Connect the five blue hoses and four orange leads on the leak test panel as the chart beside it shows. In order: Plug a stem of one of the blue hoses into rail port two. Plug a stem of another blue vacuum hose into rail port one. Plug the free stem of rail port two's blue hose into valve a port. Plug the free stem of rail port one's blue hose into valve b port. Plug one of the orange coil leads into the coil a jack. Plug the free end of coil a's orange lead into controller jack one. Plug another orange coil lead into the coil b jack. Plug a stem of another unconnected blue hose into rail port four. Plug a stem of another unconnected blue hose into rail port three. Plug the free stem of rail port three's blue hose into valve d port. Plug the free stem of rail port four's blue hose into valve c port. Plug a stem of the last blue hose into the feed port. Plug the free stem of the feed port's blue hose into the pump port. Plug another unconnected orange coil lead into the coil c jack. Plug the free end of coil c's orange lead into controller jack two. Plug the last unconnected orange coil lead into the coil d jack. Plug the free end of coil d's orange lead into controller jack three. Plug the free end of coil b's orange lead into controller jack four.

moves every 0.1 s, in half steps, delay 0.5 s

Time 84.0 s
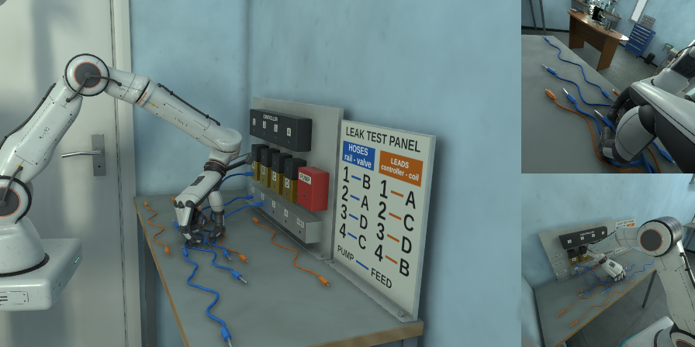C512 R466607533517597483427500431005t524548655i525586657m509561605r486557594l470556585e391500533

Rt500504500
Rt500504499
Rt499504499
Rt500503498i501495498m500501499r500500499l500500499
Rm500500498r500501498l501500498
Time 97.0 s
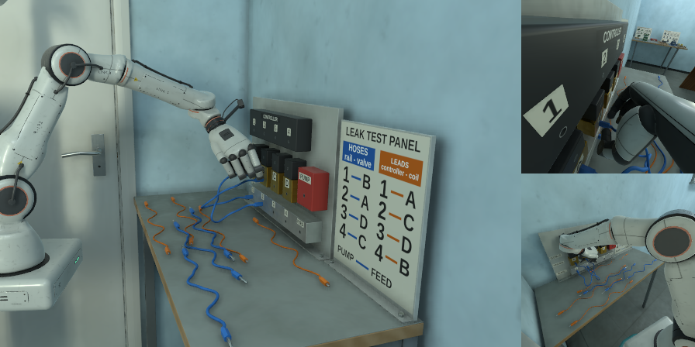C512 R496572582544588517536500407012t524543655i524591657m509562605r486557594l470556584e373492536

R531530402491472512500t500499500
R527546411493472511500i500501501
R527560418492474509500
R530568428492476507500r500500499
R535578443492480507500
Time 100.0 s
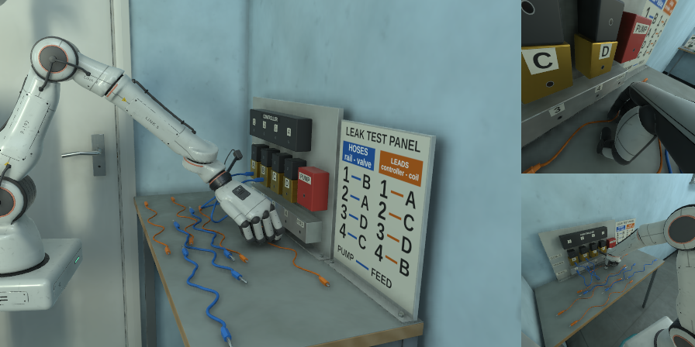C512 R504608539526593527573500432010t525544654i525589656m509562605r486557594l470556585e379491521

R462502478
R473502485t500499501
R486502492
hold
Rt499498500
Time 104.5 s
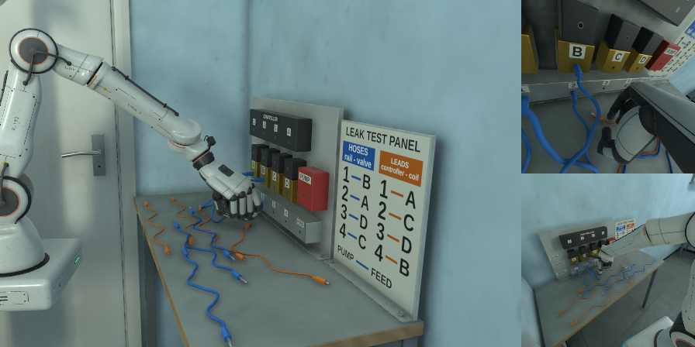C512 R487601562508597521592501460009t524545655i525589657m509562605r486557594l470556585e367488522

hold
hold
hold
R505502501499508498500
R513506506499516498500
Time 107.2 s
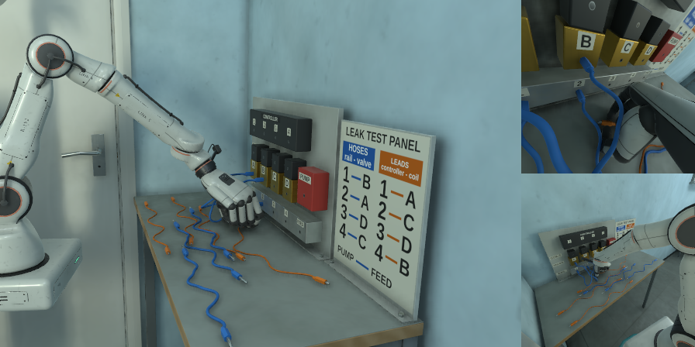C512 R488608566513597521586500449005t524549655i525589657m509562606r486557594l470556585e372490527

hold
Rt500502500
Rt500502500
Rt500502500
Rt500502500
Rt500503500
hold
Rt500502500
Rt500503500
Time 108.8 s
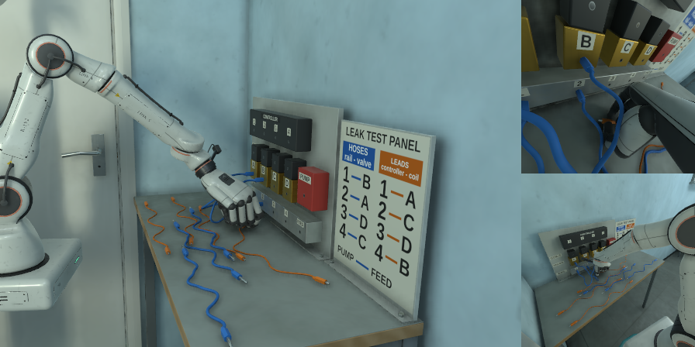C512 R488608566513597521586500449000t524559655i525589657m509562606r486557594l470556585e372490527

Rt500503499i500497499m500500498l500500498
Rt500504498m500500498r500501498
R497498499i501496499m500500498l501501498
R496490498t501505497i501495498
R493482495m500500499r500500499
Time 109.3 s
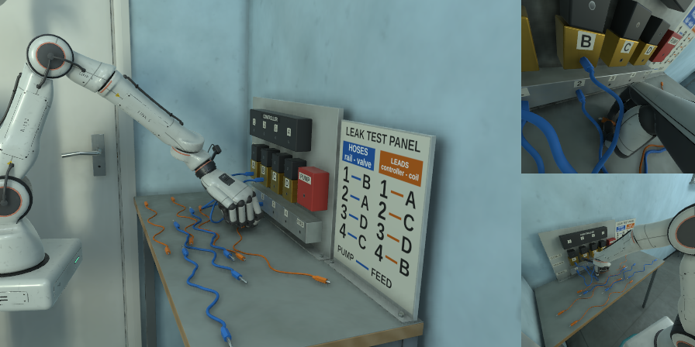C512 R488608566513597521586500449000t525560654i525586656m509562602r486557591l470556582e372490527

R475476489t501506497i501494498m500500499
R453474483r500500499l500500499
R430474473t501507496i501493497m500500499
R417476467499500503500t501508496i501492497m500500499r499500499
R409476462t501509495i501492496m500500499
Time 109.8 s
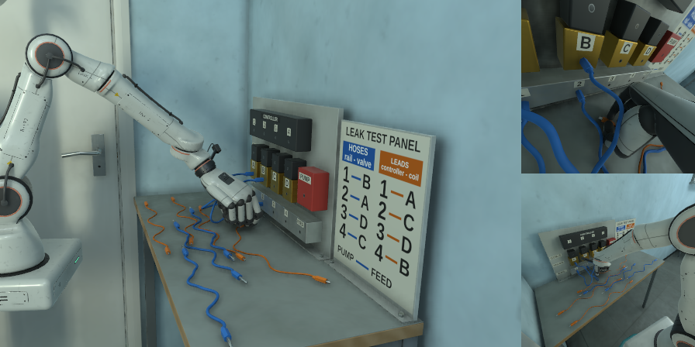C512 R487606566513597521586499449000t525560654i526585656m509562600r486558589l470557580e371489526

R410476464t501510495i501491496m500500499r500501499
R409472469501502502500
R412464474501506502500t502511494i502490495m500500499r500501499l501500499
R423448486501512502500
R442432503501518502500t502512494i502488495m500501499r500500499
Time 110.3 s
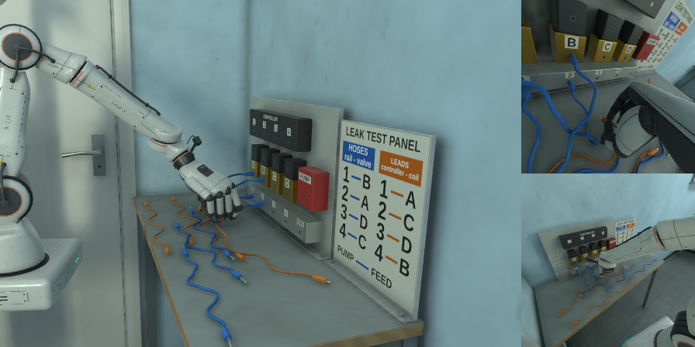C512 R471600560513597521586499449000t525560654i525585656m509562598r486558587l470557579e357485519

R471422526501524502500
R499418542501526502500t502513493i502487494m500500499r500500499l500501499
R517422555501528502500t502515492i503486493m500500499r499500499
R526426561503528501500
R530434568503528501500
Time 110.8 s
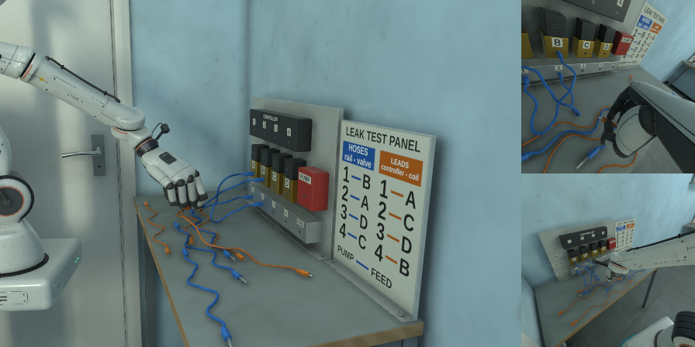C512 R448587555517596521581499441000t525561654i525585656m509562597r486559586l470557578e330486502

R533436573502530499500t502516491i502485492m500500499r500501499l501500499
R533444578503530498500
R535452581502528496500t502517489i503483491m500500499r500501498
R541462580502526496500
R550468580502524496500
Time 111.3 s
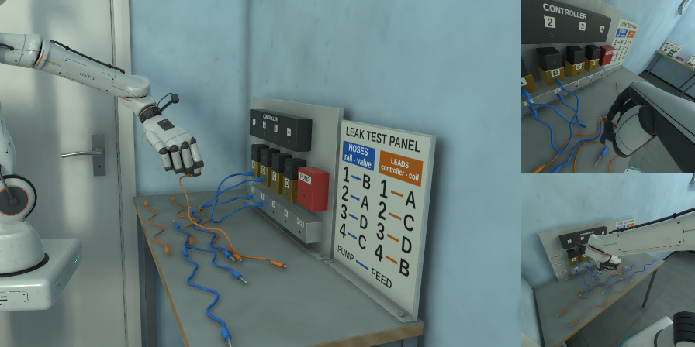C512 R451567569523596518563500422000t525561655i526585656m509562596r485559585l469558577e341484509

R555488565502518499500t503519488i504482490m500500499l500500499
R554506547502510499500
R547514526
R533512513t502520487i502480489m500501499r500500499
R516506504
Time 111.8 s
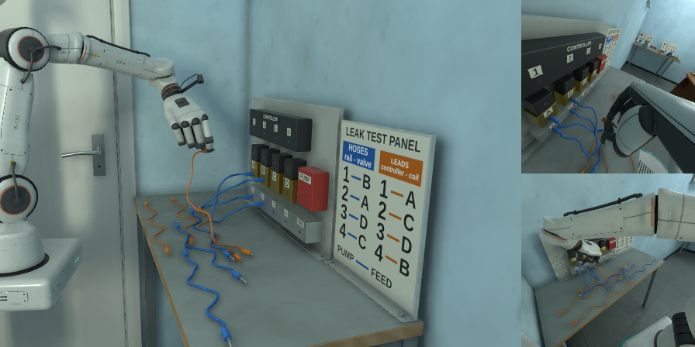C512 R462554590529595512540499408000t525561655i525585656m509562594r486560584l470558576e360487531

Rt504521486i504479488m500500498r500501499l501501499
R501498497
hold
R499498498502502499500t504523485i504478487r500500499l500500499
hold
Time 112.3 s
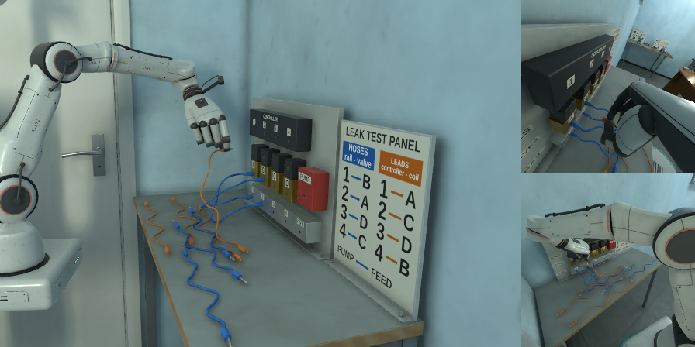C512 R473557597529595511536500407000t524561655i525585656m509563593r486559583l469558575e370493541

R508500502500498500500
R530502513500496500500t504524484i504477486m500501499r499501499
R548504523502496499500
R552506526501494497500t504525483i504476486m500501499r500501499l500501499
R546510520
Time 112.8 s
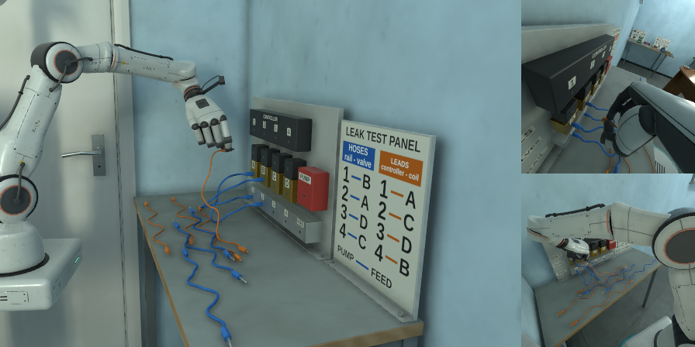C512 R473557597530595511535500406000t525561655i526585656m509563592r486560582l469559574e370493541

R530514513t504526482i504475485m500500499r500500499
R515512505502498499500
hold
hold
hold
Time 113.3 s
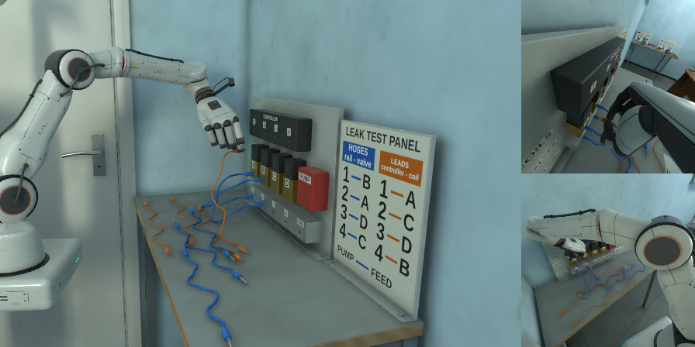C512 R484559603530595512539500408000t525561655i527585656m509564590r486561581l469559573e377498548

hold
R499498498
R502498499
R507496501
R507496501
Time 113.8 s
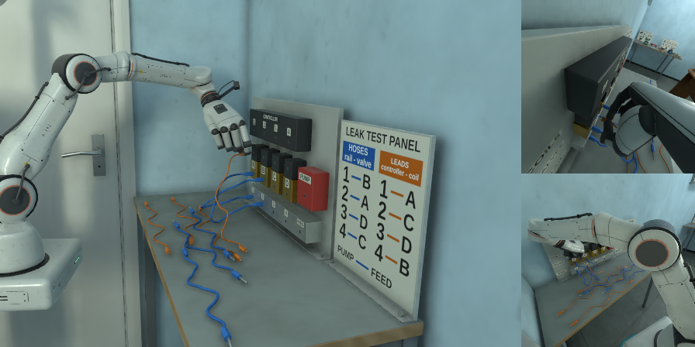C512 R486561604530595513540500408000t526561655i527585656m509564590r486561580l468560573e379499549

R507498501
R505498501
R505498501
R505498501
R508498502
R508498502
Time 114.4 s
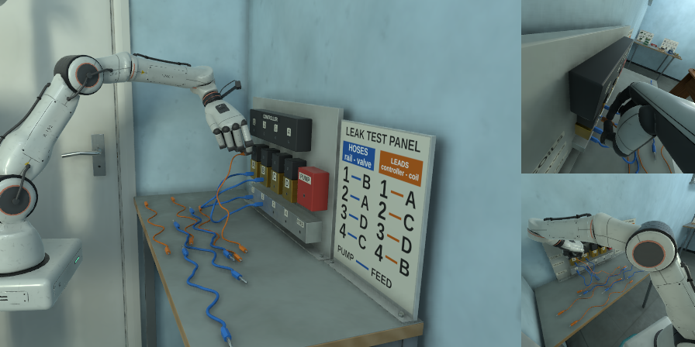C512 R488560605530595513539500408000t525562655i527585656m509564590r486561580l468560573e380500550

R497498499
hold
hold
hold
hold
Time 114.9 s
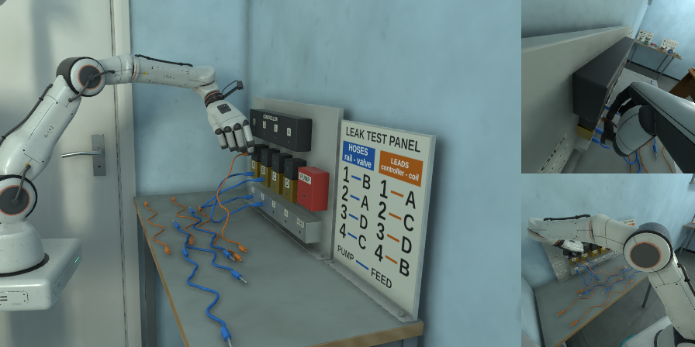C512 R489560605530594513539500408000t525562654i527585656m509564590r486561580l468560573e381501551

hold
R500496500500500500500
R501494502500502500500
R503490505500506500500
R507490508
R510490506
R512492505
R513492506
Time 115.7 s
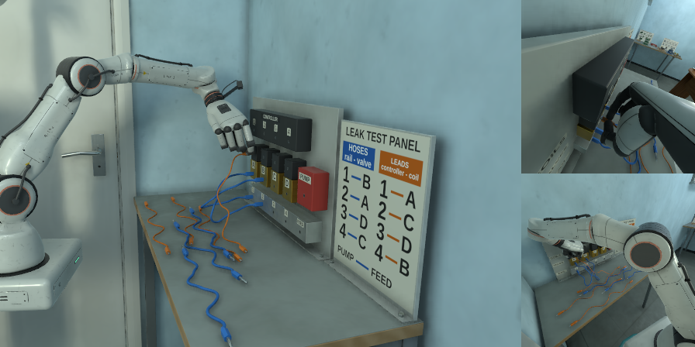C512 R489560605530595513539500408000t525562655i527585656m509564590r486561580l468560573e381501551

R509492504
hold
hold
R501494502
R495494499
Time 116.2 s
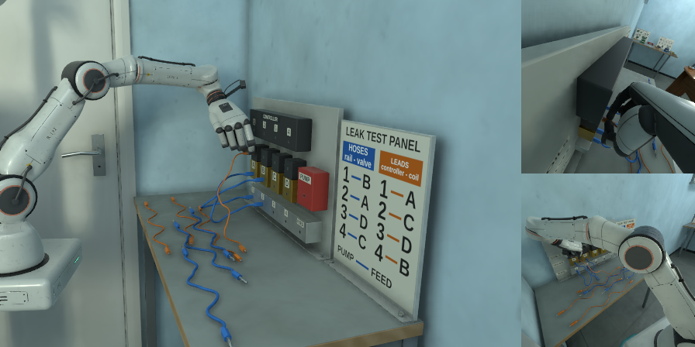C512 R490560606530595512536500407000t524562654i527585657m509564590r486561580l468560573e383504553

hold
hold
hold
R495494499
hold
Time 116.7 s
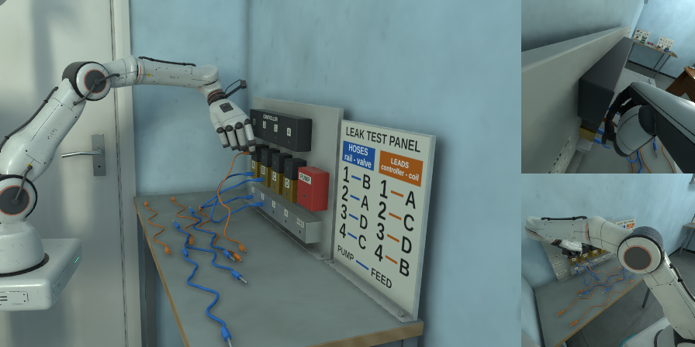C512 R491560606530595512536500407000t523562654i527585657m509564590r486561580l468560573e383503553

R493492499
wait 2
R496494500
R498496501t504520487i503480488
Rt501507496i500493497
R501496502t499499500i499500500
Rt499498500i497500499
Rt500497500i499501499
R497498499500500500500t500497500i499502499
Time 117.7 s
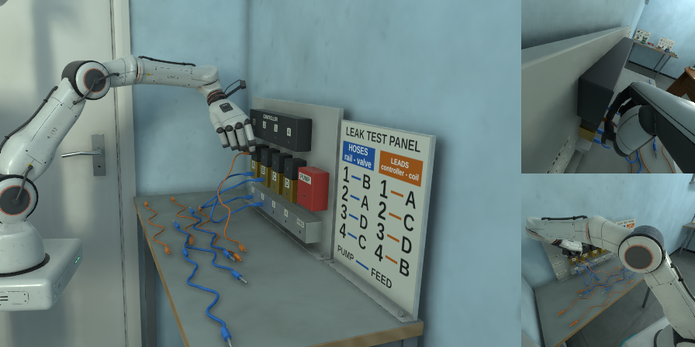C512 R490560606530595512536500407000t524562655i527585657m509564590r486561580l468560573e383503553

Rt500492500i498505500m500499502r500499502l500499502
Rt500483500i497511500m500499508r500498506
Rt500480502i497514499m500499508r500498505l501498504
Ri498507500m500500509r500496506l502497508
Rt500493500i499500500m500499508r500497505
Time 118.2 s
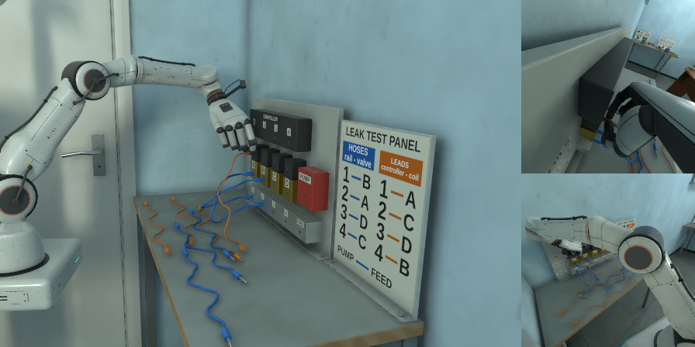C512 R490560606530595512537500407000t524560654i527587657m509564590r486561580l468560573e383504553

Ri500496500r500498504l501499506
Ri500496500m500500503r500500503
Ri500497500r500501502
Ri500498500m500500501r500501502l500500501
Rr500501502
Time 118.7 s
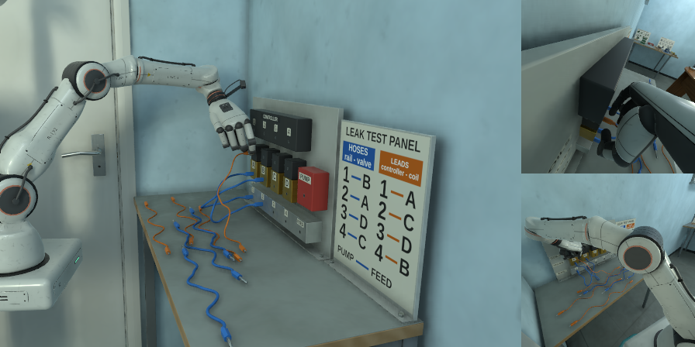C512 R490560606530595512536500407022t524538656i523601657m509562600r486556588l469556580e383504553

Rr500501502
R496494498
R486480492
R471466486
R447464475
R430472462500504500500t500503500i500497500
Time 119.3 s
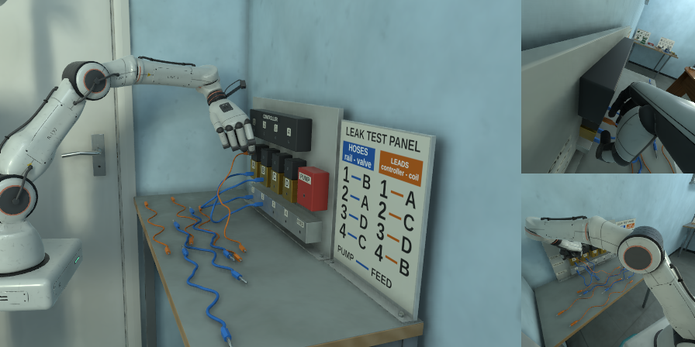C512 R490560606530595512536500407020t524537655i524596657m509562605r486557593l469556584e383504553

R442474439499516498500t500503499i500497499
R469478417499526498500t501512496i502489496m500500497r500500497l501500497
R496492403499534498500t500502500i500498500m499500500r500500501l501500500
R512504399501540497500t501507498i501492498m500500499r500500499l500500499
R518520402499542498500t500496502i499504502m500500502r500500502l500500502
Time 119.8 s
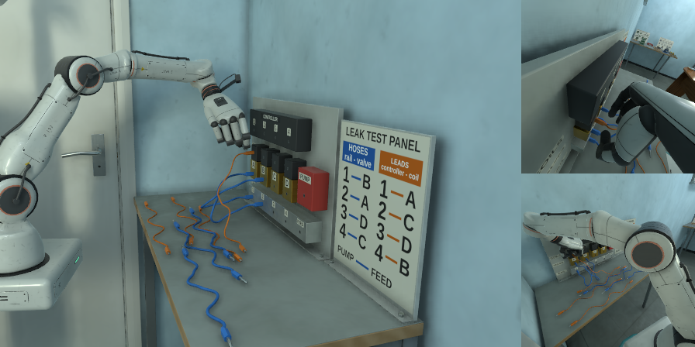C512 R482554603530594512536500407020t524537655i524596657m509562605r486557594l469556584e375496546

R519530404499542498500l500500501
R520540406499542498500r500500501
R519544408498542497500
R518548409496540498500
R518552409496540498500
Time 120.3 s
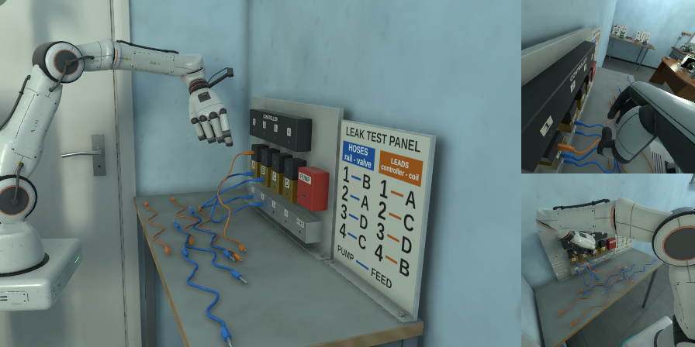C512 R478551582535593505513501401009t524545654i525589655m509561604r486557593l470556584e372492539

R516552415498538497500
R516554415498538497500
R515558418498536497500
R516562422496534498500
R514568428497532499500
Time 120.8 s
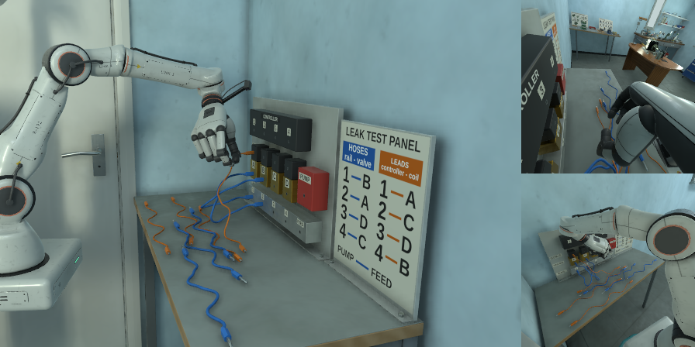C512 R483563554537592490472500404014t524542655i524592656m509561605r486557594l470556585e381495536

R513574438499528498500
R507574459499518498500
R501566481499508498500
R499550494
R499534498
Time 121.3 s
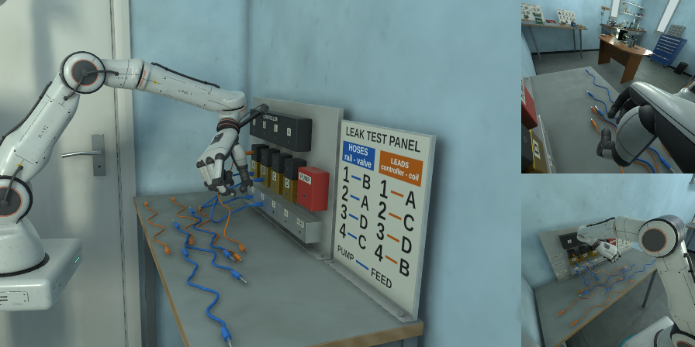C512 R488580532534591476441500419014t524542655i524592656m509561605r486557594l470556585e392501534

R497514499
R497502499
hold
hold
R501512490
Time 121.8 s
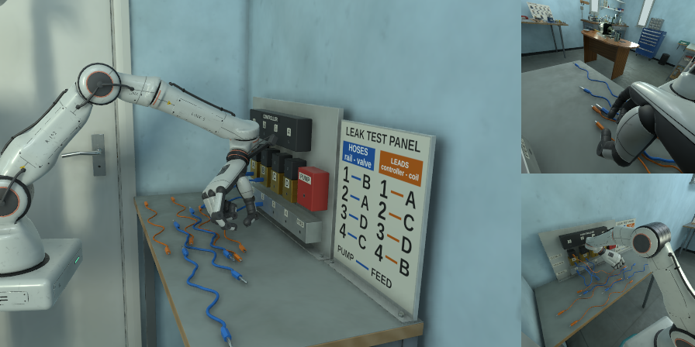C512 R490596524531590471432500427014t524542655i524592656m509561605r486557594l470556585e399505534

R504526479
R505534476501498502500
R503534480
R499528487
R499516494
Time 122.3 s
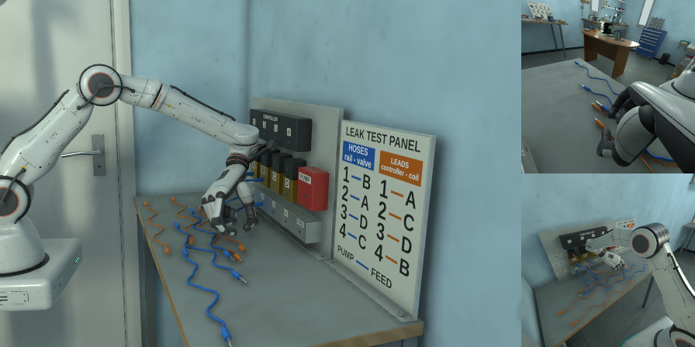C512 R490599524532590471432500427014t524542655i524592656m509561605r486557594l470556585e399506534

hold
hold
hold
Rt500508500i500496501
hold
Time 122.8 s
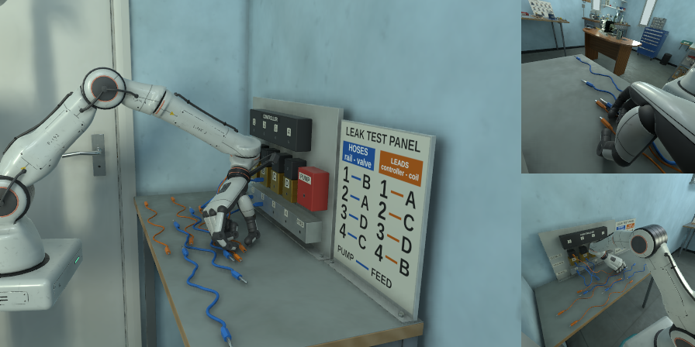C512 R491607520531591472433500426014t524542655i524592656m509561605r486557594l470556585e402508534

Ri501495500
R499500498i501494500
Ri501494500
Rt500501500i500494500
Rt500502500i500494500
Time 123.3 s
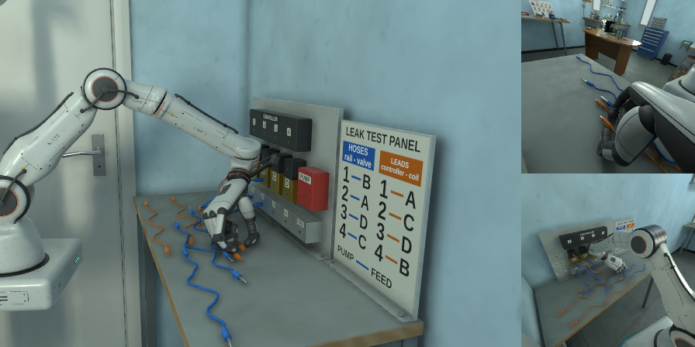C512 R491608520531591472433500426009t524546655i524590657m509561605r486557594l470556585e402508534

Rt500503500i501494500
Rt500499500i500499499
Rt501504498i501495497m500501499r500500498l500500499
Rm500501498r500500497l500500498
Rt501505498i501495498m500500497r500501497l501500497
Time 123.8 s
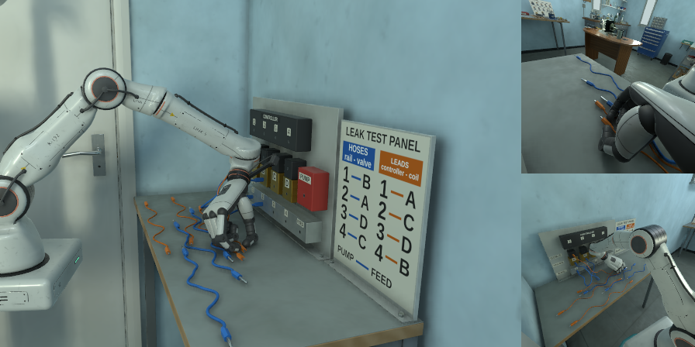C512 R491608519531591472433500426001t524550655i525582657m509561605r486557594l470556585e402508534

Rm500500497r500501497
Rt500505498i500495498m500500497l500501498
Rm500500496r500501497l500501497
R499494498t500506497i501494497m500500496r500501496l500501497
R499486498t501507497i501493497m500500496l500501497
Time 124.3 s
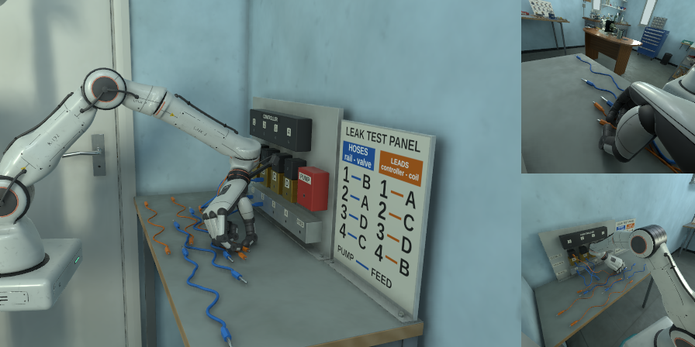C512 R491608520531591472433500426000t525552654i526578656m509562603r486557592l469556583e402508534

R499468498t501508497m500500497r499501497l500501497
R497450499i501492496m500501497r499501497
R497430502500494500500t501509496i502491495m500501497
R495416507500484500500t501510496r500501498l501500499
R492412514501470502500i502490495
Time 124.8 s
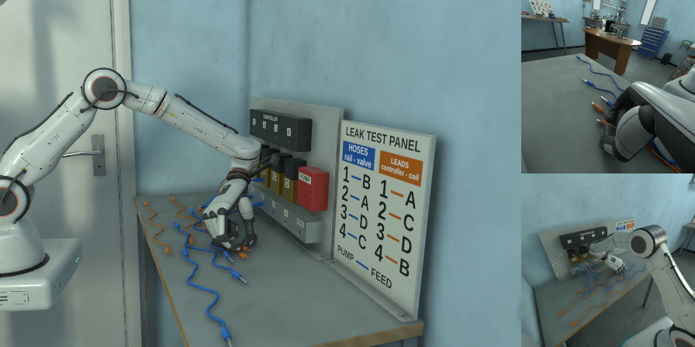C512 R491607520531591472433500426000t524553654i526577656m509562598r486559587l470557579e402508533

R488424519501458502500t502511495i502489494
R483438526499452503500m500500501r500500501
R480440534499450503500t501512494i502488493l500500501
R479438544501452502500m500499502r500499501
R475434553501454502500t502513494i503487493
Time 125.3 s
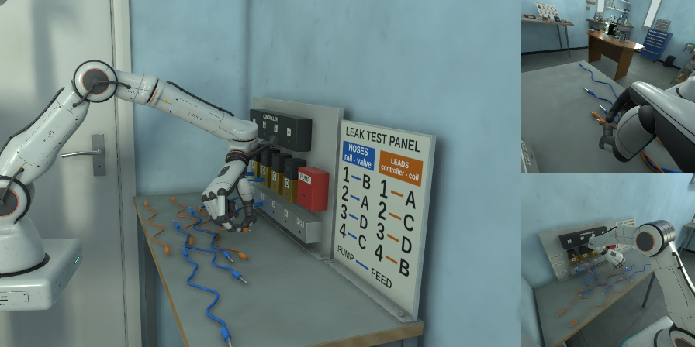C512 R490590521533591475440500420000t524553654i527577656m510563593r486560583l469558576e392500531

R471434562500458504500t502514493i503486492
R470434568500460504500
R471440567501466502500
R471444570501470502500t502515492i502485491
R472444571502474503500
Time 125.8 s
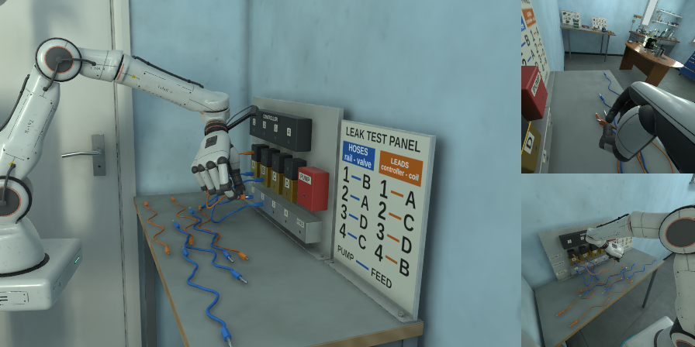C512 R486573532539592492481500402000t524554654i526577657m510562595r486559584l469558576e371489526

R471446574502476503500t502516492i502484490m500500499
R471448574501480502500
R469450575499484503500t502517491i502483489r500501499l501500499
R470452577499486503500t503518490m500501499
R469456580502490503500
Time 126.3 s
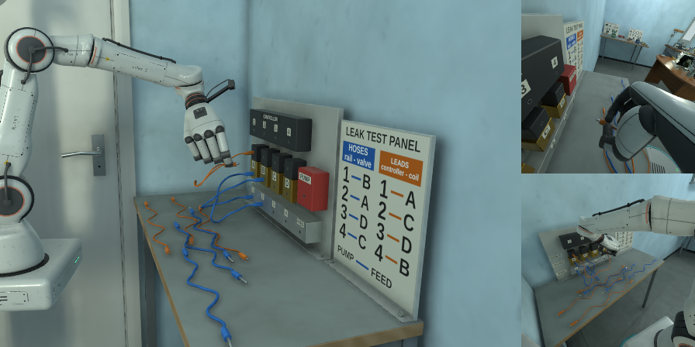C512 R478556552536593505515499401000t525554654i529577657m510562595r486559584l469558576e360486523

R471458583502492503500t503519490i503481488r500500499
R478464586501494502500
R494476579501496502500t503520489i503480487m500500499l500500499
R518496564
R534510543503498501500t503521488r499501499
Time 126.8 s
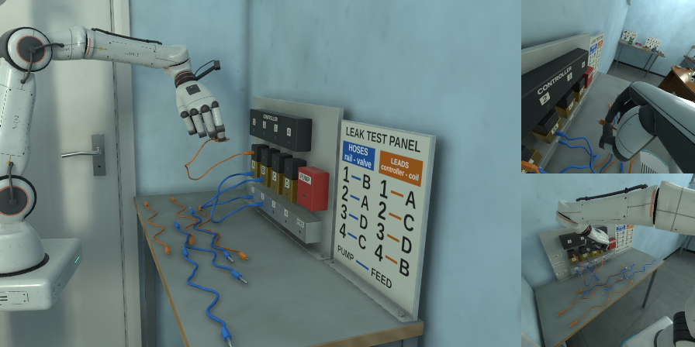C512 R470544571533594509530499405000t525554654i528577657m510562594r486560584l470558576e359486525

R534514524t503522487i504479486m499500499
R526510508
hold
Rt503523487i504478485m500500499r500500499l501501499
R498498497t504524486i504477484
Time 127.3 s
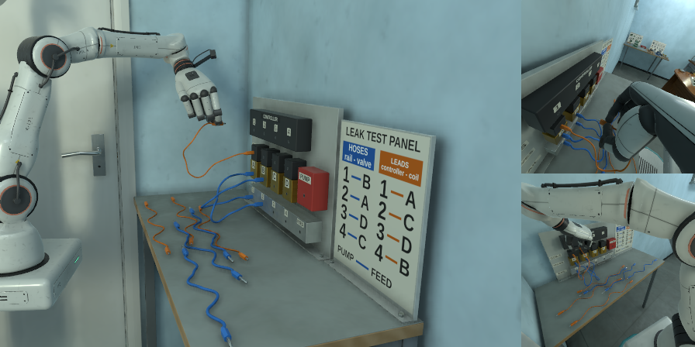C512 R468537594531595510535499406000t525554655i526577657m510563593r486559583l469558575e368491540

hold
hold
Rt504525485i505476483m500501499r500501498l500500499
hold
Rt504526484i505475482m500500499
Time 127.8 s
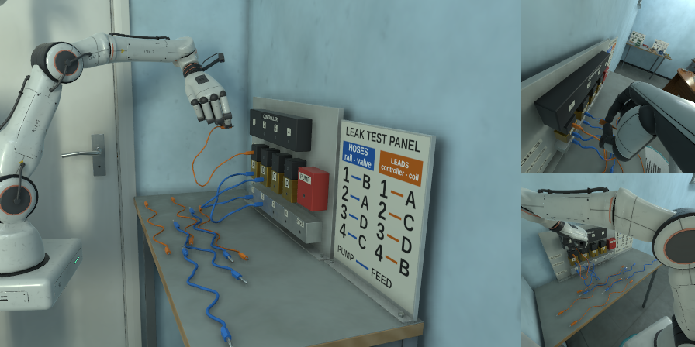C512 R473539597530595511535500407000t525554655i527577657m509563592r485560582l469558574e370493541

hold
hold
hold
hold
Rt504527484i505474482m500501499l500501499
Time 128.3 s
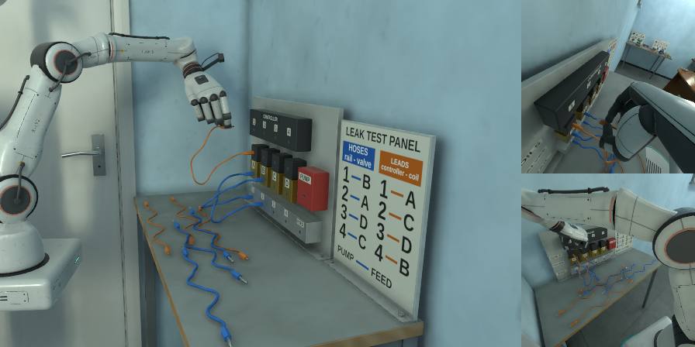C512 R473539597531594512535500406000t525554655i526577657m509564591r486561580l469559573e370493541

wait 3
R522500506500498500500
R546504515
R557510518498496501500
R552510519500496500500
R536510511
R521512504
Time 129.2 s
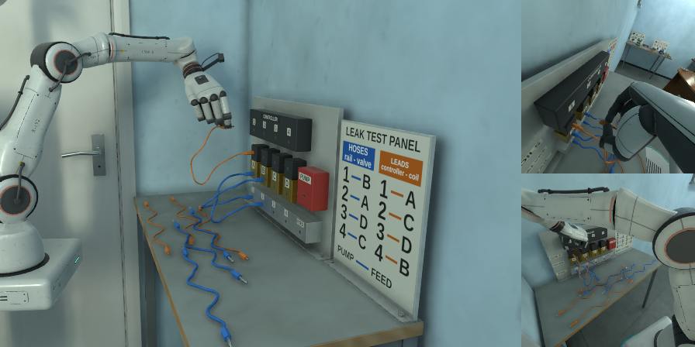C512 R473539597531594512536500407000t524554655i527577657m509564589r486561580l468560572e371493542

R507508501
hold
hold
hold
hold
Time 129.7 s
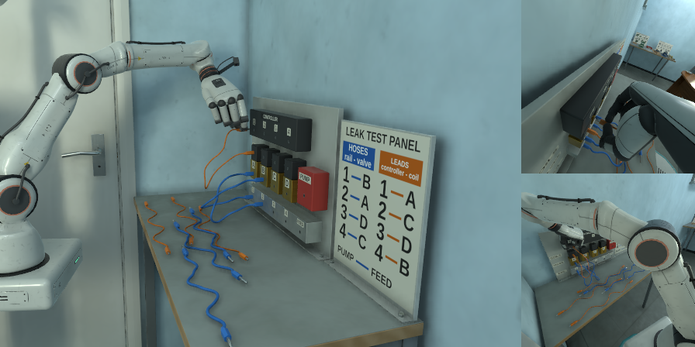C512 R486542602529595512538500407000t524554655i527577657m509564589r486561580l468560572e380500549

hold
hold
hold
hold
hold
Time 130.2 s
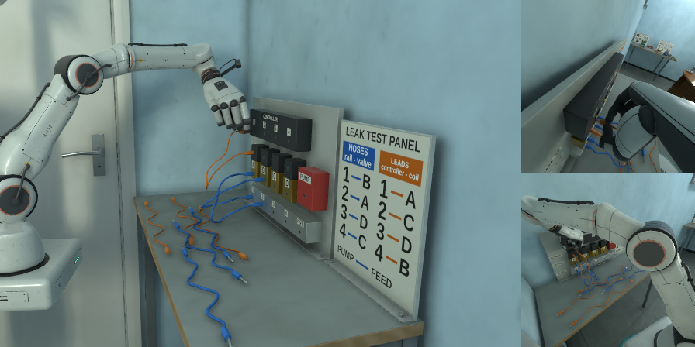C512 R487543602530595512538500407000t524554655i527577657m509564589r486561580l468560572e380500549

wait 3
R500496500
R503496501500502500500
R504496500
R506498499
R507496501
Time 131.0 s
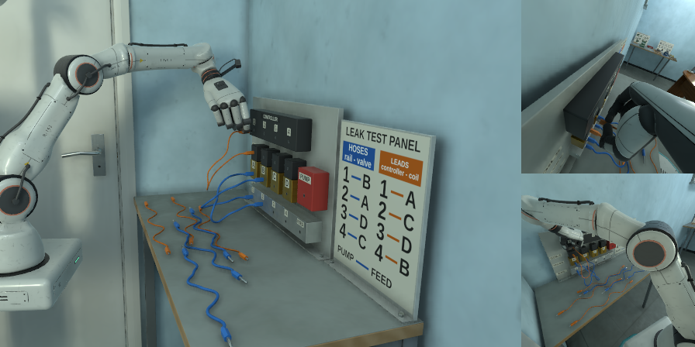C512 R487543602530595512538500407000t524554655i527577657m509564589r486561580l468560572e380500549

R507498501
R507498501
R507500501
R507500501
hold
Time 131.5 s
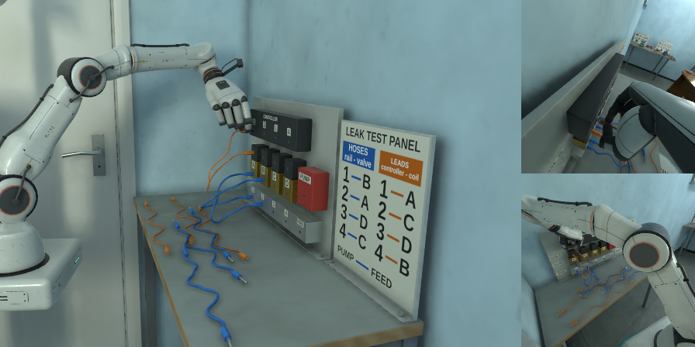C512 R488542603530595512537500407000t524554654i527577657m509564589r486561580l468560572e382502551

R498498497
hold
hold
hold
hold
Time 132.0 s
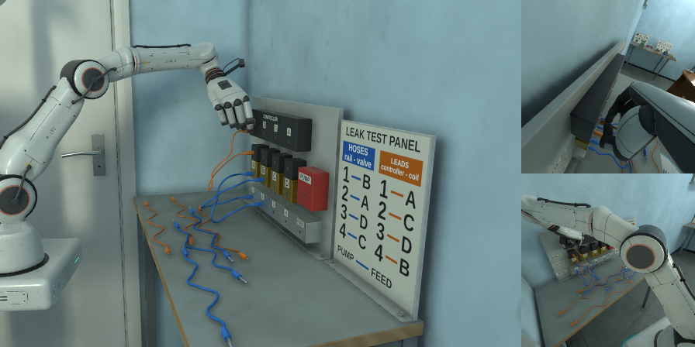C512 R490542603530595512537500407000t524554654i527577657m509564589r486561580l468560572e383503552

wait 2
R502498499
R505494501502502499500
R508494502
R511494503
R514496504t507526484i506474480
R514496504
